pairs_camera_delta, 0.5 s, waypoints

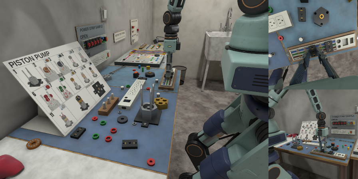R 193 -96 903, 3 90 44, 29 -43 86, 28. Base. Camera 368, -3 -90 -44

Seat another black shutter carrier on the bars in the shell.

position x=+0 y=+7 z=+3 grip=-9 | base forward=+0 left=+0 turn_left=+0.0
